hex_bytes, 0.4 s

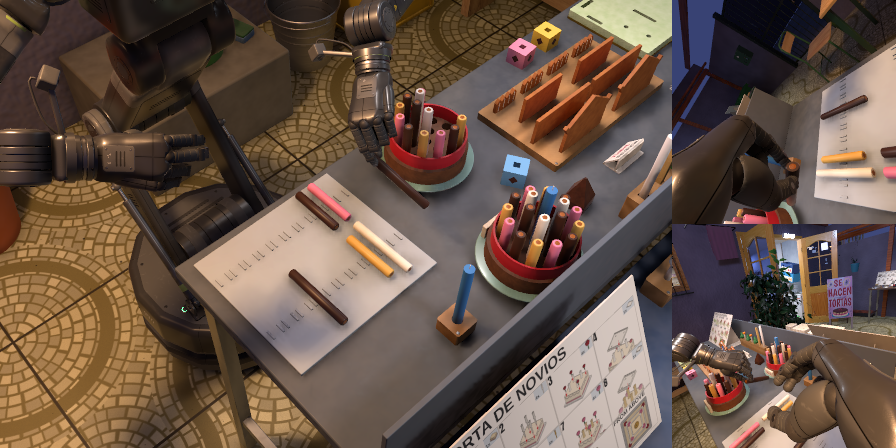R -215 776 748, 47 61 64, 88 -28 -37, 24, tips 15 27 124, 23 66 126, 7 66 125, -10 40 66, -21 39 60. L 66 949 890, 28 90 -33, 28 25 92, 2, tips 16 -35 124, 16 -58 125, 7 -45 63, -10 -43 56, -22 -42 51. Base. Camera 1932, 0 79 62, 100 0 0

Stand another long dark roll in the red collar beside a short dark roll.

800800800800800800C0880080080080080080080080080080080080080080080058D9B85567A2B513F9FFF800800800800800800800800800800800800800800800800800800
